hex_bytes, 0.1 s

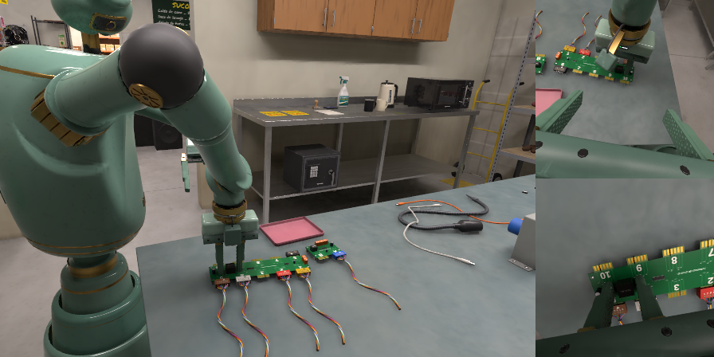R -68 423 603, 0 100 0, 97 0 25, 29. L -123 290 743, 18 71 -68, -97 1 -25, 110. Camera 447, 1 34 94, 100 -3 0

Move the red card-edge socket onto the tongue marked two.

800800800800800800FEE80080080080080080000C
